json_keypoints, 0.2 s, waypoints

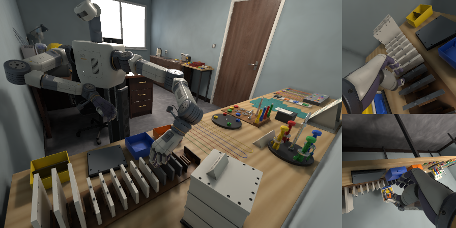R 341 239 910, 73 68 1, -48 52 -71, 27, tips 15 26 125, 21 67 125, 4 68 125, -12 69 122, -28 71 109. L 523 612 885, 0 -1 -100, -78 63 0, 17, tips 15 -31 124, 24 -63 125, 6 -63 125, -10 -40 66, -21 -39 59. Base. Camera 956 738 1314, -87 -21 -44, -27 96 8
{"right": {"points": [253.8, 157.0, 909.2, 352.5, 227.0, 926.9, 330.1, 251.3, 893.4], "thumb": [15.2, 25.6, 124.5], "index": [21.0, 67.5, 125.5], "middle": [4.1, 67.8, 125.2], "ring": [-12.4, 68.7, 121.7], "little": [-27.5, 70.7, 109.2]}, "left": {"points": [523.3, 612.5, 1004.8, 508.6, 623.4, 884.8, 537.3, 600.3, 884.9], "thumb": [14.5, -31.0, 123.9], "index": [24.0, -62.9, 125.0], "middle": [6.0, -62.8, 125.3], "ring": [-9.8, -39.9, 66.1], "little": [-21.0, -39.0, 59.3]}, "base": [0.0, 0.0, 0.000]}

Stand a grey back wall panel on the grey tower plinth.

{"right": {"points": [253.5, 156.8, 908.6, 352.2, 226.8, 926.3, 329.9, 251.0, 893.0], "thumb": [15.4, 25.6, 124.5], "index": [21.0, 67.7, 125.5], "middle": [4.1, 67.9, 124.4], "ring": [-12.5, 69.0, 121.8], "little": [-27.5, 70.6, 109.2]}, "left": {"points": [522.4, 612.2, 998.0, 507.4, 623.9, 878.1, 536.5, 600.5, 878.0], "thumb": [14.5, -31.1, 123.9], "index": [23.9, -63.1, 124.8], "middle": [6.0, -62.9, 125.3], "ring": [-9.8, -39.7, 66.0], "little": [-20.7, -39.1, 59.5]}}
